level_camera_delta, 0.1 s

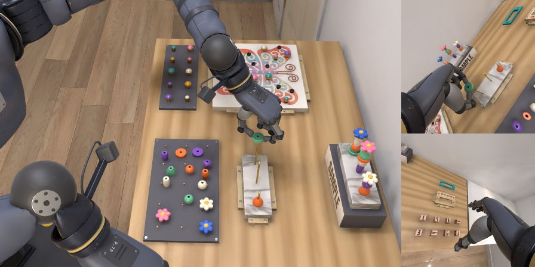R -78 647 299, 0 100 0, 91 0 -41, 96, tips 15 -12 123, 21 106 124, 4 106 125, -13 107 122, -28 104 102. L 133 789 720, 3 100 -1, -90 3 44, 12, tips 17 -27 107, 18 -64 108, 6 -45 64, -10 -41 58, -22 -41 52. Camera 890, 0 73 68, 100 0 0

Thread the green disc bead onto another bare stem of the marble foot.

R500500500 L501506500500500500488t500498499i501504498m500501501r500499500l501501500
